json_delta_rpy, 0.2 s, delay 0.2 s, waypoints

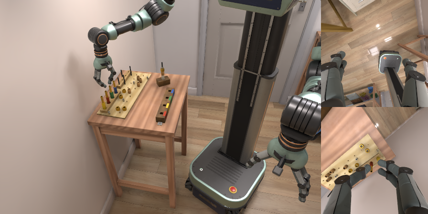R 465 -505 199, 6 -2 -100, 99 -15 6, 15, tips 0 -17 145, 12 15 146, -12 15 146. L 524 334 262, 0 0 -100, 0 -100 0, 126, tips 0 75 145, 12 -74 147, -12 -74 147. Base. Camera 987 371 850, -54 -54 -65, -66 75 -6

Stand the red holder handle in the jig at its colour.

{"right": {"position": {"x": -22.4, "y": -60.5, "z": -26.9}, "rotation": {"roll": 0.3, "pitch": -0.7, "yaw": -13.3}, "thumb": {"thumb_x": 0.0, "thumb_y": 0.2, "thumb_z": 0.0}, "index": {"index_x": 0.0, "index_y": 0.1, "index_z": 0.6}, "middle": {"middle_x": 0.0, "middle_y": 0.1, "middle_z": 0.6}}, "left": {"position": {"x": 0.2, "y": 0.3, "z": -0.2}}, "base": {"forward": 0.0, "left": -0.2, "turn_left": 0.1}}
